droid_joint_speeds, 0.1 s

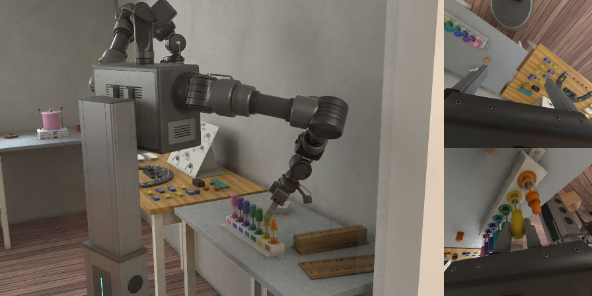R joints 73 69 -112 117 -49 8 18, 300 -328 124, -22 47 -86, -91 -42 1, 24. L joints 136 28 -93 138 -69 41 -154, 331 159 501, 0 0 -100, 0 100 0, 110. Torso joints 924. Base. Camera -1040 -1374 734, 71 67 -21, 68 -73 -2

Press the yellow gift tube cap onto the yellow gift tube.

[0.29, -0.13, -0.34, 0.41, -0.02, -0.79, 0.41, 1.00, 0.02, -0.01, 0.00, -0.03, -0.01, 0.03, -0.02, 0.00, -0.010, 0.000, 0.000, 0.00]
